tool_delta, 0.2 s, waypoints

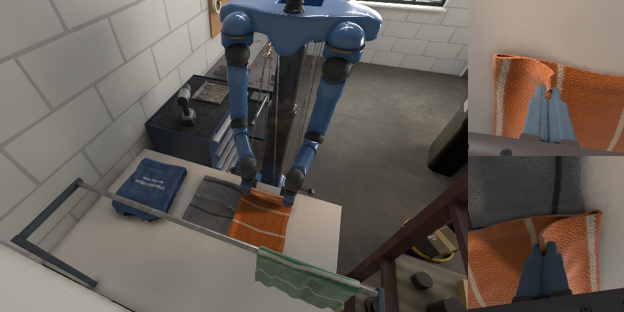R 53 1009 673, 1 100 3, 36 -3 93, 5. L 248 1009 600, 1 100 2, -36 3 -93, 5. Base. Camera 1902, -1 74 68, 100 2 0

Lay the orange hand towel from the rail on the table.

R501485510492500500495 L501515510508500500499 B500500500
